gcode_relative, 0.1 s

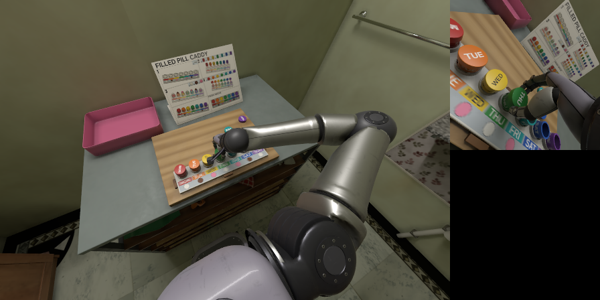R 430 -165 91, 0 0 -100, 100 -1 0, 37, tips 13 13 105, 20 63 105, 5 63 105, -8 36 47. Base. Head -26 55. Camera 115 -34 590, 51 -25 -82, -44 -90 0

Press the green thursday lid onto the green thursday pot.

G91 G1 X0.1 Y-0.5 Z-1.3 A0.0 B0.0 C0.0 S22.0
